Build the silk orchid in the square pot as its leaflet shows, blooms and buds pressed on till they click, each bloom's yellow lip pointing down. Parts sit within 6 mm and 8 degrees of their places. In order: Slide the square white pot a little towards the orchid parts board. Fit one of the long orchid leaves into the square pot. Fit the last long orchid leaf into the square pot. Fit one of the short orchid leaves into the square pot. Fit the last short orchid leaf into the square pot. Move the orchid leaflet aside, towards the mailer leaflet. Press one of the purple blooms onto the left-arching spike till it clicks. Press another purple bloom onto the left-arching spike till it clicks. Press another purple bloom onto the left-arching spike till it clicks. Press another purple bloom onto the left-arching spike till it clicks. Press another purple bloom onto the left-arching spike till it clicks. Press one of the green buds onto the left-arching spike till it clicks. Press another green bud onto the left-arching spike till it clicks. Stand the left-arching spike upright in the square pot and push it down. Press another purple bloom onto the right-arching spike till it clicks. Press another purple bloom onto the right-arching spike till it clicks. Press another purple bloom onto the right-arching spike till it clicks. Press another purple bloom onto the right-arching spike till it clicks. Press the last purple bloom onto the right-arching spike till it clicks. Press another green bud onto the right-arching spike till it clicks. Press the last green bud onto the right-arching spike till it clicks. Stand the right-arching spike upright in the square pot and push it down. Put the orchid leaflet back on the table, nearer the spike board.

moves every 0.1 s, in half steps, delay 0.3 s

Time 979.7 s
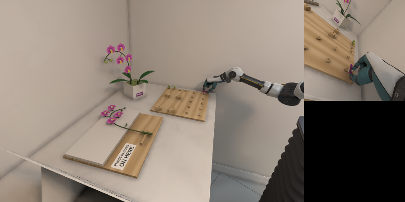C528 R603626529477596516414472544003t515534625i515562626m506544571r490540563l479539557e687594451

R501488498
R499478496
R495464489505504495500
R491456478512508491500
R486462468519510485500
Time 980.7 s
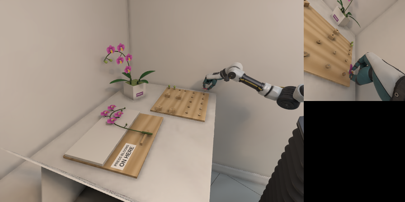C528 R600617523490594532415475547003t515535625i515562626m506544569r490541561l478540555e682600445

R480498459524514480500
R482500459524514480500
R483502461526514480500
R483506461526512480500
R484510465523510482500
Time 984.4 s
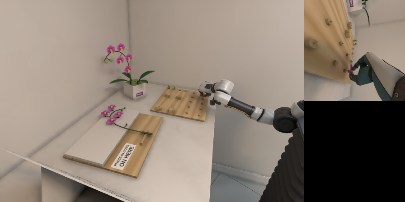C528 R593623506527571565419480555003t514534624i515561626m506544568r490541561l478540555e661611415

hold
hold
R501496498
hold
Rt500502499i500498499
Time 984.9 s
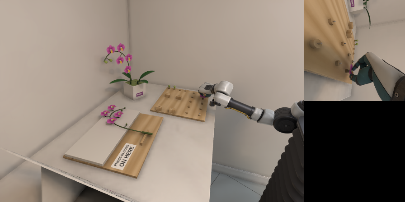C528 R593624506527571565419480555003t514534624i515561626m506544568r490541561l478540555e661611415

R501498498t500499500i500499500
Rt500498500i500502500
Rt500496500i500504500
R499492494t500492500i500507500m500500502r500500501l500500501
R495482487498500500500i499505500r500500502l500499502
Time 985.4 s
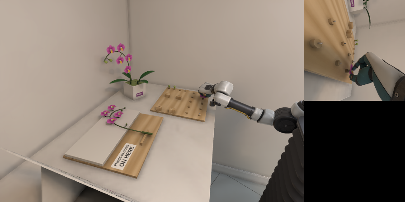C528 R593625506527571565419480555005t514533624i515562626m506544568r490541561l478540555e661611415

R494474483489500507500t501496500i500502500m500500502r500499503l501499503
R500472490479500515500t501500500i500499500m500500502r500499503
R506476499470500519500m500500502l500500502
R507480504464500523500m500500502r500500502
R508482506462500523500m500500502l500500501
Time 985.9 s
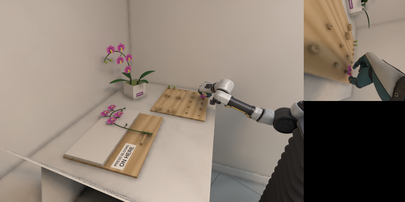C528 R592622504523576560419481556014t515526624i515568626m506544570r490540564l479539558e660611415

R508484508464500523500m500500502
R508484508465500525500m500500502
R508486508465500525500
R508486508466498522500
R508490506470498519500
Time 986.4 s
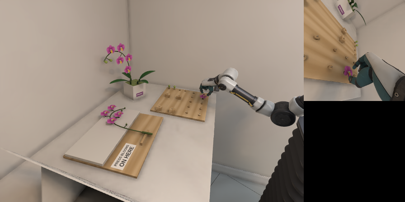C528 R593619505504595532423483562013t515527624i515567626m506544574r490540566l479539559e665608427

R507490504475500516500
R505492503480500513500
R504492501487500507500
R502496500495500503500
hold
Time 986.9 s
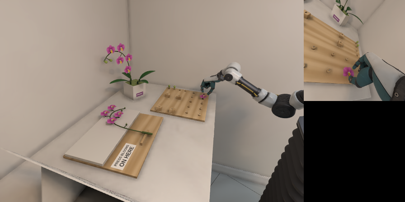C528 R594617506491599511425486565013t515527624i515567626m506544574r490540566l479539559e673603438

hold
hold
R500508500502496500500
R498520500502494500500
R499528502500492500500
R498524500500490502500
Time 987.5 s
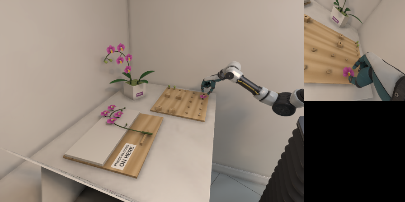C528 R594618506490599509425487564013t515527624i515567626m506544574r490540566l479539559e674603439

R500518500500492502500
R500512498
R500506498500498500500
hold
hold
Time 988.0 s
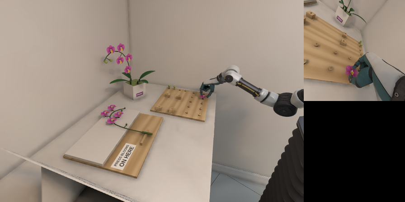C528 R593624507489599508421486560013t515527624i515567626m506544574r490540566l479539559e676603439

hold
R500494498t500505500i500494500
hold
Rt500505500i500493500
R501496498t500504500i501493500
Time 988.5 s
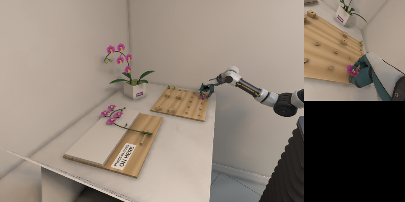C528 R593625507489599508421486559010t515529624i515564626m506544574r490540566l479539559e676603439

Rt500504500i500498499
Rt500501500i501495499
Rt500504498i501491497m500500499r500500499l500500499
Ri501491498m500500497r500500497l500500498
Rt500505499i501491498l501500497
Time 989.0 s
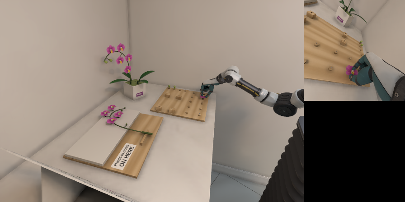C528 R593624507489599508421486559005t515533625i515562626m506544574r490540566l479539559e676603439

Rt500504499m500500497r500500497
Rm500500497r499501498l500501498
hold
hold
R501490496
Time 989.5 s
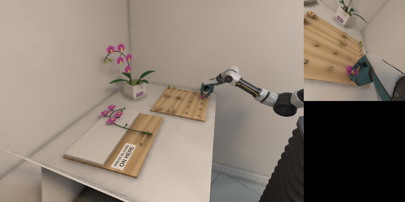C528 R593624507489599508421486559004t515533624i515561627m507544569r490541561l479540556e676603439

R499476496
R487450499502504501500
R472428502503508505500
R452432505506514507500
R440452508506516507500
R442476505506516507500
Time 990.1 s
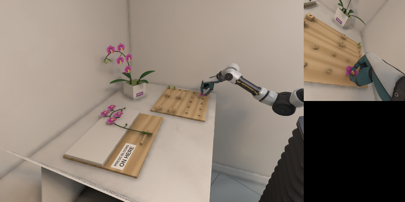C528 R590615508487599510423484562004t515532624i515560626m507544569r490541561l478540556e672602440

R458488504505512505500
R478496501
R494494499502502501500
hold
R501496498
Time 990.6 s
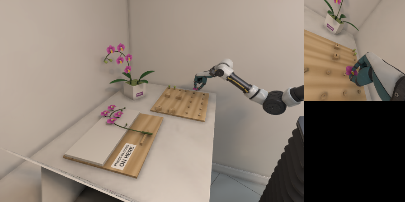C528 R579611509485598514430479568004t515532624i515560626m507544569r490541561l478540556e658599436

hold
B501501503
B506505513
B512511528
B518517543
B523522555
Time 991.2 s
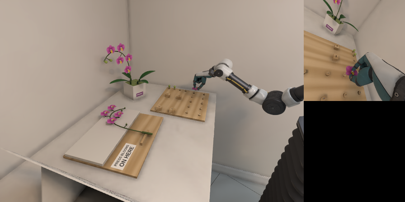C528 R578611509484598515430478568004t515532624i515560626m507544569r490541561l478540556e655599435

B526526564
B529528571
B530530575
B530530574
B528528570
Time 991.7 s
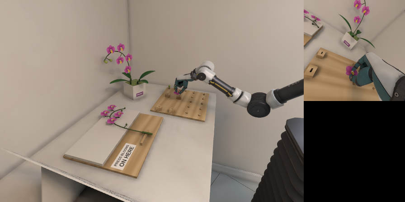C528 R528611479481598511417478551004t515532624i515560626m507544569r490541561l478540556e622599424

B525525563
B521521553
B517516540
R506496501500500502500 B511510526
R504496501 B505504512
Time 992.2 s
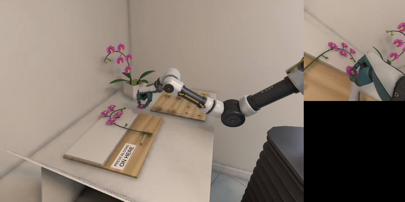C528 R485611438480598507408479531004t515532624i515560626m507544569r490541561l478540556e587599404

hold
hold
hold
hold
hold
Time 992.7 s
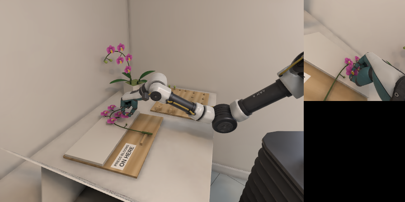C528 R475611425478598505406478526004t515532624i515560626m507544569r490541561l478540556e580599399

hold
hold
hold
R504512495501504502500
R502526492503506505500
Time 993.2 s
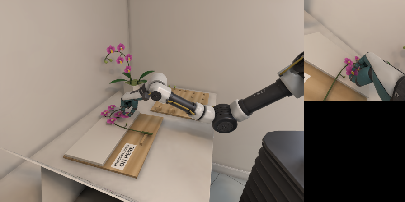C528 R475611424479598505406478525004t515532624i515560626m507544569r490541561l478540556e580599399

R502532492503506505500
R501522496
R503516497
R502510499
R502506499
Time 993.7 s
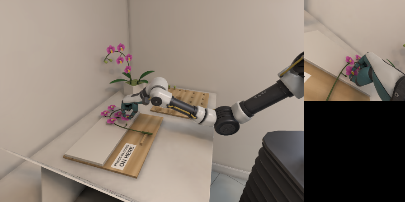C528 R475616424476597507407475528004t515532624i515560626m507544569r490541561l478540556e583602397

R501508498
R501510498
R502514499
R502512499t502505499i501494498m500500499r500500499l501500499
R502512499
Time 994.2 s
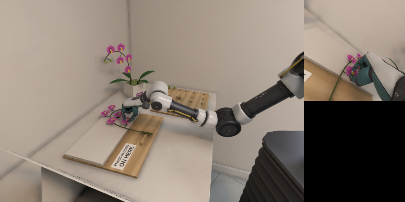C528 R475619424476597507407475528004t515532624i515559626m507544569r490541561l478540556e583603396

hold
hold
hold
R503512497
R503518497
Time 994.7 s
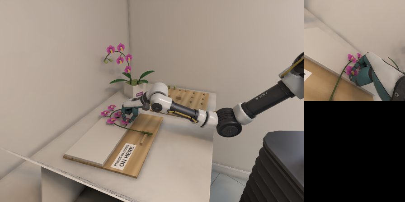C528 R475620424475597508408474528004t516533624i516560626m507544568r490541560l479540555e584603396

hold
hold
R501504496
R501496498
R497494497
R490496497
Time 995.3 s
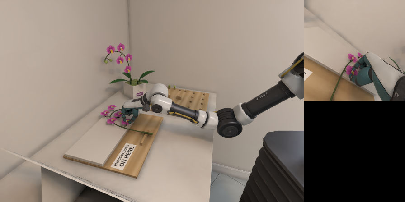C528 R475621424475597508408474528004t516533624i515560626m507544568r490541560l479540555e584603396

R486496498
R486496498
hold
hold
hold
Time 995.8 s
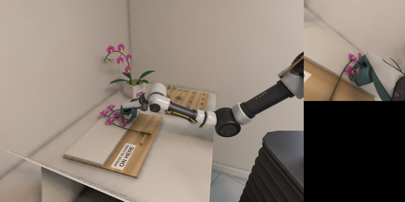C528 R473621424476597507407475528004t516533624i516560626m507544568r490541560l479540555e581601395

Rt500503499i501495499
Rt500501500i500498500
Rt500499500i500501500
Rt500497500i499503500
Rt500495500i499505499
Rt500493500i500508499m500500502r500500502l500500502
Rt499495500i500505499m500499503r500500504l500499503
Rt499499500m500500505r500500504l500499504
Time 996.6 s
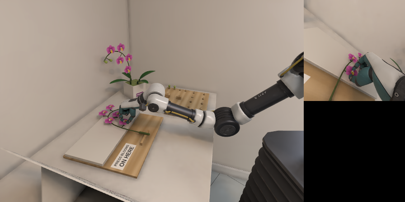C528 R472621424476597507407475528010t516529624i515563626m507544568r490541560l479540555e581601395

R502494499m500499503r500500502
R505484497i500499500m500500502r500500502
R507472498t500501500m499500502
R507462496
R505460497
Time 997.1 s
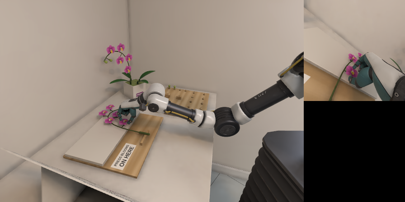C528 R472620424476597507407475528014t515526624i515568625m507543573r490541565l478539559e581601395

R505466497
R502474499
R502484499
hold
hold
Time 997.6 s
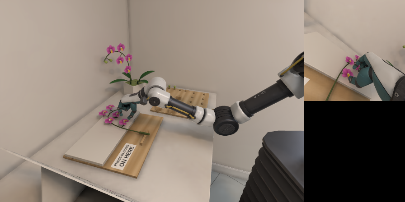C528 R473613423476597507407475528013t515527624i515567625m506543574r490541566l478539559e580600396

hold
Rt500499501i500502501
Rt500491502i500511502m500501511
Rt499477502i502521502m499512533
Rt500468499i505529499m498542547
Rt500471497i506524498m500555538
Ri506517497m502547517
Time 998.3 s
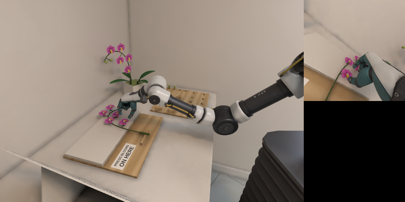C528 R473612423476597507407475528029t515517627i516579627m506544589r490540566l478539559e580600396

Rm502527502
hold
hold
R516482511501502498500t500515501i500488501m500489499
R530468525499506496500t500516501
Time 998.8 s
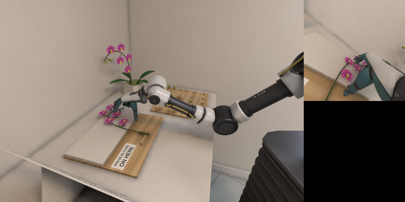C528 R473612423476597507407475528096t515488623i523605624m506606626r490540566l478539559e580600396

R551462548498510493500t500513501i500488500m500489500
R565472563496512491500t500511500i500490500m500488500
R575480574497512489500t500513500i500489500m500488500
R575486574497512489500i500489500m500488500
R567492563497510489500t500510500i500489500m500488500
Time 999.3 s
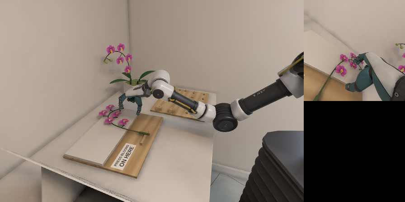C528 R481607432480598507408479534070t515505625i523590626m506591625r490541566l478539559e584599405

R557496554496510491500t500509500i500489500m500488500
R543502539496508493500t500509500i500490500m500489500
R530504527t500502499i500498499m500498499
R517504513499502498500t500502500i500497500m500497500
Rt500502500i500497500m500498500
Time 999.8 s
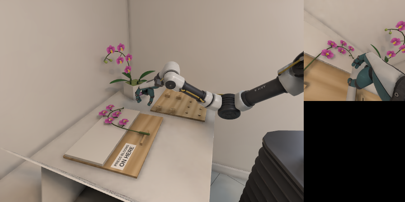C528 R497606447489599506410488542034t515522625i523572626m506571625r490541566l478539559e595596422

Rt501508498i500494499m500495499r500500498l501500499
Rt500502500i500499500m500499500r500499500l501500500
Rr500500501l500500501
Rl500500501 B499498499
B498492495
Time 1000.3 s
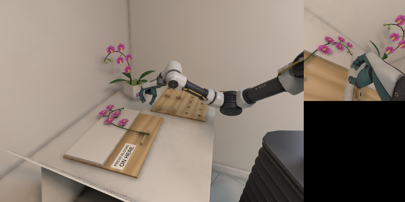C528 R499607449490599505411489543024t516528623i523566625m506567624r490540565l479539559e598595424

B495484490
B493476485
R505498505500500500500 B490469481
B488463478
B487459475
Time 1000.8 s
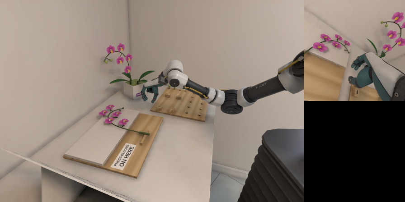C528 R503607458491599506412489546027t515526624i523568625m506568625r490540566l479539560e602595432

B486457474
B486457474
B487460476
B489464477
B490470481
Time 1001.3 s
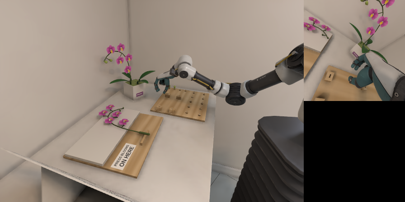C528 R523607491491599506416489553027t515526624i523568625m506568625r490540566l479539560e618595455

B492477485
B495484490
B498493495
hold
hold
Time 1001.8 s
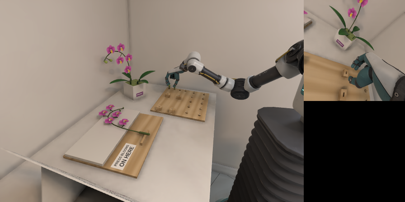C528 R539607513491599507420489559027t515526624i523568625m506568625r490540566l479539560e631595470

hold
hold
hold
hold
hold
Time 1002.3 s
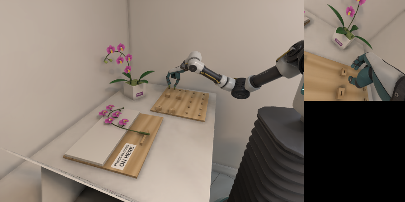C528 R538607513492599507420489559027t515526624i523568625m506568625r490540566l479539560e631595471

hold
R506490521498504498500
R513488548496508498500
R522492579494512495500
R527502593495516493500
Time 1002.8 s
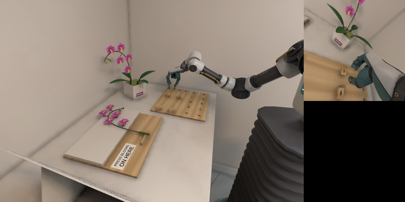C528 R539607514492599507420490559027t515526624i523568625m506568625r490540566l479539560e631595471

R528512603495518493500
R524520599495518493500
R522528585496514496500
R519532566496512496500
R514534540
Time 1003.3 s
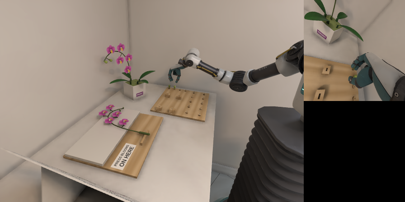C528 R545609536498600502428497569027t515526624i523568625m506568625r490540566l479539560e629586478

R508530521500504498500
R503518506
R502504500
hold
hold
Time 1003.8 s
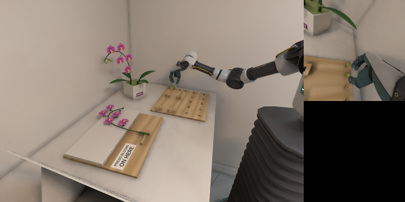C528 R547617547500600500432500573027t515526624i523568625m506568625r490540566l479539560e625584479

hold
R504508496
R507520495
R507526495
R504522496
R504518496
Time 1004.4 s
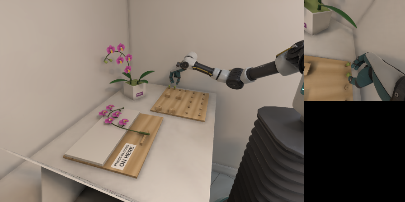C528 R548619547501600500432500573027t515526624i523568625m506568625r490540566l479539560e626585478

R504514498
hold
R502498498
hold
hold
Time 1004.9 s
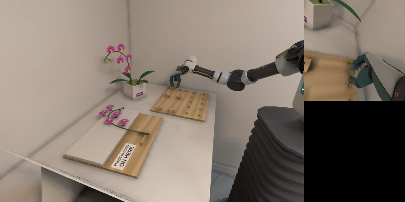C528 R548625547500600500432500573027t515526624i523568625m506568625r490540566l479539560e627586477

hold
Rt500505500i500495500m500495500
hold
Rt500505500i500494500m500495500
Rt500504500i500494500m500495500
Rt500504500i500495500m500495500
Rt500504500i500494500m500495500
Rt500505500i500494500m500495500
